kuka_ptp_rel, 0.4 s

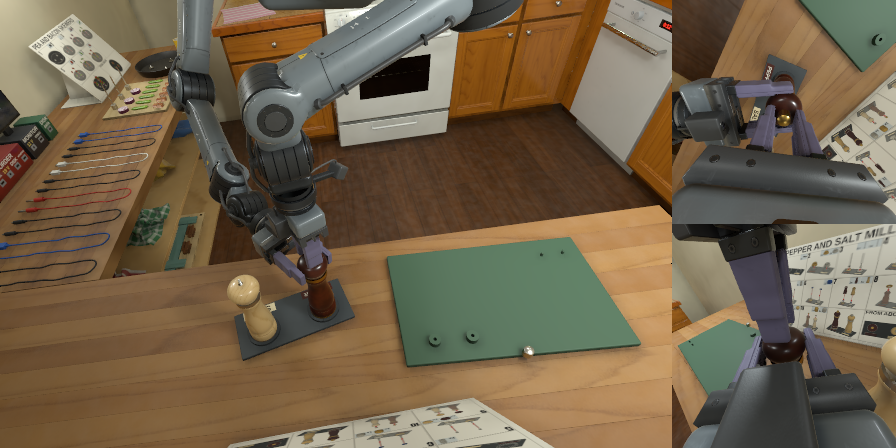R joints 24 15 -57 71 -9 16 25, 532 110 156, 48 87 -9, 87 -49 0, 55. L joints 84 19 -104 77 -73 -2 107, 533 109 193, 0 0 -100, 67 75 0, 27. Torso joints 700. Base. Camera 898 328 686, -64 -28 -71, -29 95 -11

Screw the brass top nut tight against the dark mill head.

R: PTP_REL {A1 0.01, A2 0.10, A3 0.05, A4 0.31, A5 -0.05, A6 -0.22, A7 0.08}
R: GRIP(44.8)
L: PTP_REL {A1 0.01, A2 0.03, A3 0.31, A4 -0.06, A5 -0.30, A6 0.05, A7 31.05}
L: GRIP(0.0)
SET_torso({t1 -1.5})
